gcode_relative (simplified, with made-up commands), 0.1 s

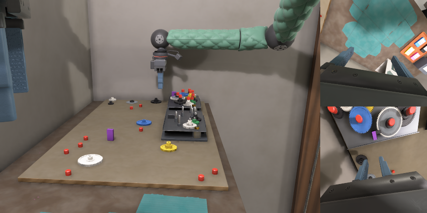R 252 -902 909, 0 1 -100, 42 91 1, 32. L 739 -13 1093, 0 0 -100, 0 100 0, 110. Base. Camera 693 297 1153, -33 -91 -26, -94 34 0

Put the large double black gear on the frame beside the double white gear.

T1 G91 G1 X0.1 Y-15.2 Z-6.0
